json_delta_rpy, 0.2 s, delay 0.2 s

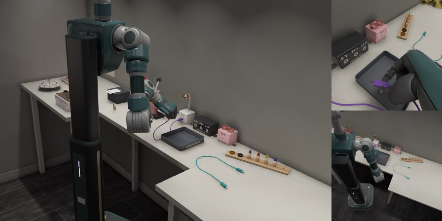R 321 -231 125, 48 -1 -88, -2 -100 0, 2, tips 16 34 125, 16 58 126, 6 45 64, -10 43 57, -22 41 51. Base. Camera -1116 -942 823, 82 43 -38, 48 -88 4

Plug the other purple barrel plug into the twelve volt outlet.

{"arm": {"position": {"x": 12.9, "y": -38.5, "z": -17.4}, "rotation": {"roll": -0.1, "pitch": -1.3, "yaw": -5.5}, "grip": 0.00, "thumb": {"thumb_x": 1.0, "thumb_y": 3.8, "thumb_z": -1.5}, "index": {"index_x": 1.1, "index_y": -2.1, "index_z": -0.5}, "middle": {"middle_x": 0.0, "middle_y": 1.0, "middle_z": -1.4}, "ring": {"ring_x": 0.1, "ring_y": 0.0, "ring_z": -1.0}, "little": {"little_x": -0.5, "little_y": 1.0, "little_z": -1.4}}}
